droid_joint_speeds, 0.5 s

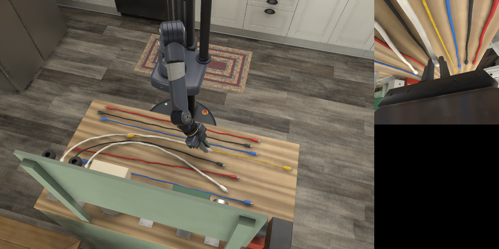R joints -22 46 85 46 41 -93, 518 303 61, 8 54 -83, -99 14 0, 16. Torso joints 578. Base. Camera 1176 400 1288, -52 -15 -84, -26 97 -1

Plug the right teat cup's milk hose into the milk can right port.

[-0.03, -0.58, -0.04, -0.55, 0.17, 1.17, 1.00, 0.000, 0.000, 0.000, 0.000]
